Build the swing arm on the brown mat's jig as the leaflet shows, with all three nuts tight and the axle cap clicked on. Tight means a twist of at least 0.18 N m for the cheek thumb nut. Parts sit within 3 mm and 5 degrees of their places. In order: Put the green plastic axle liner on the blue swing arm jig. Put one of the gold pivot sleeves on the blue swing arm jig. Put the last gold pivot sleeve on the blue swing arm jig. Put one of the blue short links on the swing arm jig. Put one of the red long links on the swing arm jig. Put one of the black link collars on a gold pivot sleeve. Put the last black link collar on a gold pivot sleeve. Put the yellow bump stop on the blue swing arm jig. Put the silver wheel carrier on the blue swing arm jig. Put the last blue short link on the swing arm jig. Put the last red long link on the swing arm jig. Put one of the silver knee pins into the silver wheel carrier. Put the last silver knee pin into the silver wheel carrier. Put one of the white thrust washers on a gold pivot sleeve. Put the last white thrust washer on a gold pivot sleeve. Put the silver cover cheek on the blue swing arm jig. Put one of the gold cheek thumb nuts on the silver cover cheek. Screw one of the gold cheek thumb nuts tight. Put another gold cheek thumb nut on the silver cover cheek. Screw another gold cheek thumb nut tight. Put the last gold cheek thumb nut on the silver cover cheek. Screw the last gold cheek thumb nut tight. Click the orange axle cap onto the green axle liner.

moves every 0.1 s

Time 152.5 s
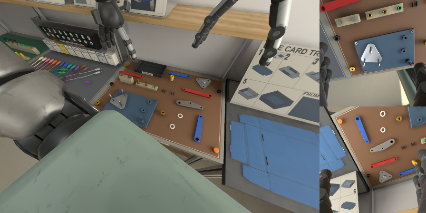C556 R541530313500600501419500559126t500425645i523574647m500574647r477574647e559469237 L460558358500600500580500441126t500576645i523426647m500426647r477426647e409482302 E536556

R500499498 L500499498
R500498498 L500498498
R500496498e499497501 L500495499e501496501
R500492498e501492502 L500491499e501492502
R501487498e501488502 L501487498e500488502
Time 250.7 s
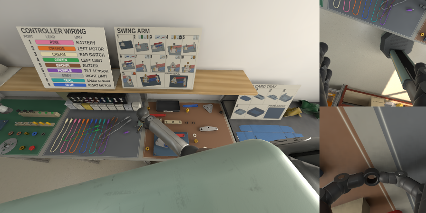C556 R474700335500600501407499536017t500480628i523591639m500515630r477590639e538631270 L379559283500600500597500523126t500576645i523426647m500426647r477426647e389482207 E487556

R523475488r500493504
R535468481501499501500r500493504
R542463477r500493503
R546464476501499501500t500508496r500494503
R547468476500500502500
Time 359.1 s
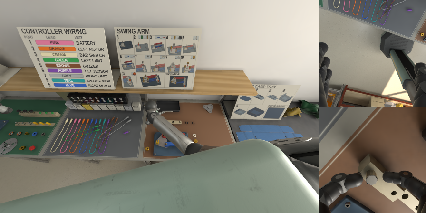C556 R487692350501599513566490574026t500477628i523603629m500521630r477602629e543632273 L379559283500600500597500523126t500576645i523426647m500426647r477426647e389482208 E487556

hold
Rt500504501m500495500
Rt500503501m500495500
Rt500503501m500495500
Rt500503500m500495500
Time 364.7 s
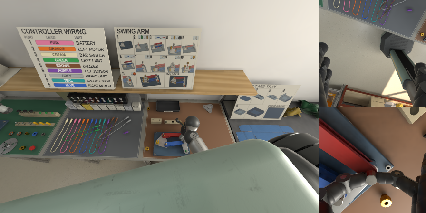C556 R545690320501599510566492575010t500483628i523584643m500511630r477577645e571632231 L379559283500600500597500523126t500576645i523426647m500426647r477426647e388482208 E487556

hold
Rt500507497i500504498m500490495
Rt500502499i500501499m500496498
Rt500499500i500499500m500500501
Ri500499501m500501500
Rt500499500
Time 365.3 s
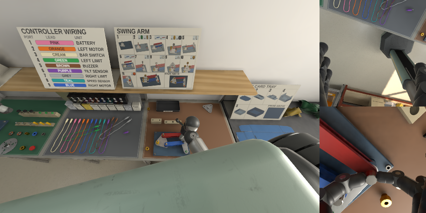C556 R545690320501599510566492575013t500482628i523584643m500512631r477577645e571632230 L379559283500600500597500523126t500576645i523426647m500426647r477426647e388482208 E487556

Rt500499500m500501499
Rt500497500i500503499m500504499r500505498
Rt500495500m500505499
Rt500496500m500504500
Rt500499500i500507495m500503500r500511493
Rt500502501i500508494m500502501r500513492
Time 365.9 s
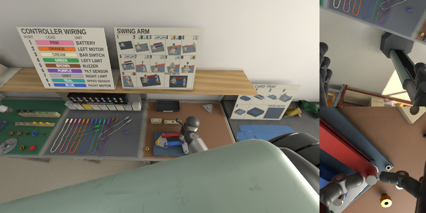C556 R545690320501599510566492575022t500477628i523587641m500517630r477584642e571632230 L379559283500600500597500523126t500576645i523426647m500426647r477426647e388482208 E487556

Ri500513490r500513491
Ri500512491r500511492
Ri500509493r500508493
hold
R501498500t500498500i500504497m500502500r500503498
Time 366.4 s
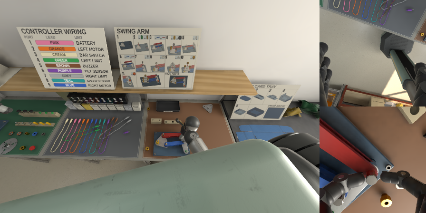C556 R545690320501599510566492575021t500480629i523598634m500518631r477600631e571632230 L379559283500600500597500523126t500576645i523426647m500426647r477426647e388482208 E487556

R501491500t500494500m500506500r500502499
R503483499t500493500i500504496m500507500r500501499
R516481497499496499500t500495500
R531485496498489498500i500502498
R541496496497479496500
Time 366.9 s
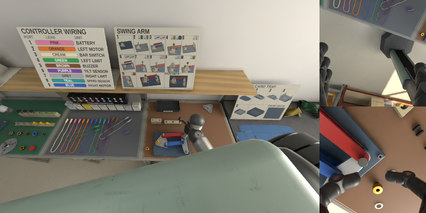C556 R551682320502600509560491580034t500474629i523602630m500525631r477599632e576631230 L379559283500600500597500523126t500576645i523426647m500426647r477426647e388482208 E487556

R546508495496471495500r500502498
R548518495496467497500
R547524494496465499500r500502498
R546527492496463500500r500505496
R545527492497464500500
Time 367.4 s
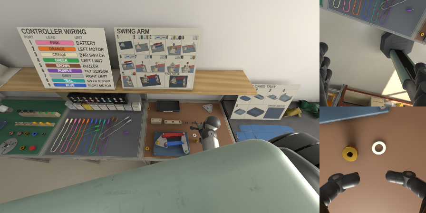C556 R577692317501600503502497600035t500473629i523602629m500526631r477597634e555633227 L379559283500600500597500523126t500576645i523426647m500426647r477426647e388482208 E487556

R538523493497470500500
R528516495498478500500
R517508497499488500500r500502498
hold
hold
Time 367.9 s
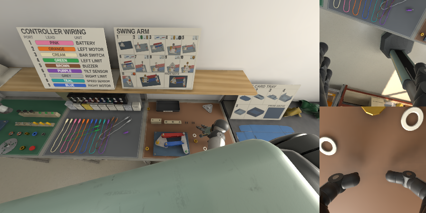C556 R589700315500600500468500595035t500473629i523602629m500526631r477601631e549634233 L379558283500600500597500523126t500576645i523426647m500426647r477426647e388482208 E487556

Rr500502498
R498499501501498500500
R485497505501485500500r500503497
R470494510501473501500
R463491513501472500500
